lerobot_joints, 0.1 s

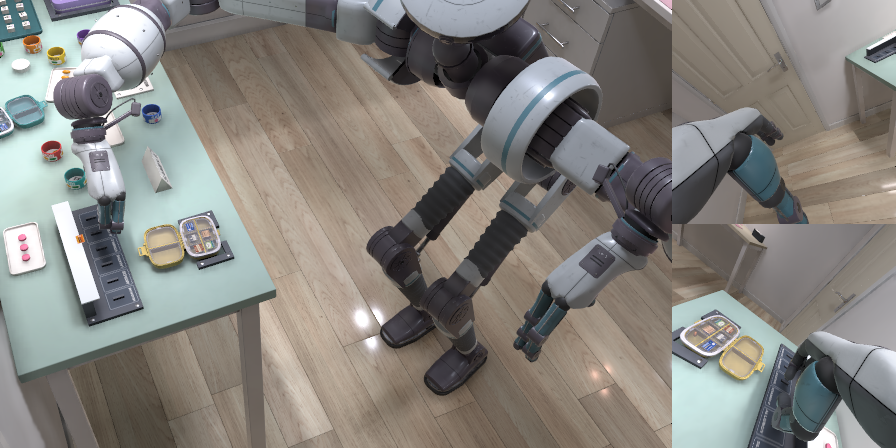R joints 125 59 -89 93 113 -55 -48, 804 -261 867, 14 2 -99, 30 95 7, 13, tips 24 35 133, 26 82 135, 8 54 93. L joints -10 71 92 132 94 -98 24, 420 511 1088, 0 0 -100, -100 0 0, 119, tips 21 14 152, 30 -130 154, 6 -130 154. Torso joints 286. Base. Camera 1146 823 2066, -44 -50 -74, -79 62 4
{"right_j1.pos": 124.5, "right_j2.pos": 59.0, "right_j3.pos": -89.3, "right_j4.pos": 93.5, "right_j5.pos": 112.7, "right_j6.pos": -54.5, "right_j7.pos": -48.2, "right_grip.pos": 11, "right_thumb_x.pos": 24.3, "right_thumb_y.pos": 35.1, "right_thumb_z.pos": 133.4, "right_index_x.pos": 25.8, "right_index_y.pos": 81.6, "right_index_z.pos": 135.0, "right_middle_x.pos": 8.5, "right_middle_y.pos": 54.4, "right_middle_z.pos": 92.9, "left_j1.pos": -10.4, "left_j2.pos": 71.3, "left_j3.pos": 92.1, "left_j4.pos": 132.3, "left_j5.pos": 94.1, "left_j6.pos": -97.7, "left_j7.pos": 23.8, "left_grip.pos": 100, "left_thumb_x.pos": 21.4, "left_thumb_y.pos": 13.6, "left_thumb_z.pos": 151.9, "left_index_x.pos": 29.9, "left_index_y.pos": -129.6, "left_index_z.pos": 153.6, "left_middle_x.pos": 5.8, "left_middle_y.pos": -130.1, "left_middle_z.pos": 154.5, "t1.pos": 285.5, "forward.pos": 0.0, "left.pos": 0.0, "turn_left.pos": 0.0}

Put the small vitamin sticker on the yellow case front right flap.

{"right_j1.pos": 124.1, "right_j2.pos": 56.1, "right_j3.pos": -88.6, "right_j4.pos": 86.2, "right_j5.pos": 115.2, "right_j6.pos": -56.2, "right_j7.pos": -54.0, "right_grip.pos": 10, "right_thumb_x.pos": 24.3, "right_thumb_y.pos": 34.9, "right_thumb_z.pos": 133.4, "right_index_x.pos": 25.5, "right_index_y.pos": 81.7, "right_index_z.pos": 134.9, "right_middle_x.pos": 8.4, "right_middle_y.pos": 54.4, "right_middle_z.pos": 92.7, "left_j1.pos": -10.4, "left_j2.pos": 71.3, "left_j3.pos": 92.1, "left_j4.pos": 132.3, "left_j5.pos": 94.1, "left_j6.pos": -97.7, "left_j7.pos": 23.8, "left_grip.pos": 100, "left_thumb_x.pos": 21.4, "left_thumb_y.pos": 13.6, "left_thumb_z.pos": 151.9, "left_index_x.pos": 29.9, "left_index_y.pos": -129.6, "left_index_z.pos": 153.6, "left_middle_x.pos": 5.8, "left_middle_y.pos": -130.1, "left_middle_z.pos": 154.5, "t1.pos": 285.7, "forward.pos": 0.0, "left.pos": -0.1, "turn_left.pos": 0.0}
